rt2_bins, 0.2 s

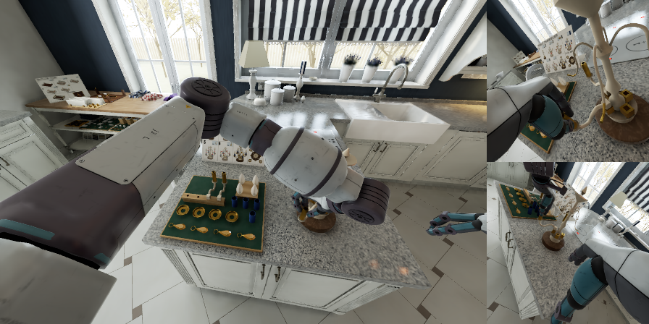R 429 -520 244, 0 -1 -100, 77 64 -1, 119, tips 21 -14 152, 30 130 154, 6 130 154. L 524 -136 172, 4 2 -100, -71 -70 -4, 8, tips 21 -44 152, 30 -69 153, 6 -76 154. Base. Head 13 40. Camera 127 19 697, 75 17 -64, 22 -98 0

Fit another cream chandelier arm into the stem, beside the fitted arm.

0 128 128 128 128 128 128 0 128 128 128 128 128 128 128 128 128 128 128 128 128 128 128 255 126 144 133 129 120 132 127 120 131 128 128 128 128 128
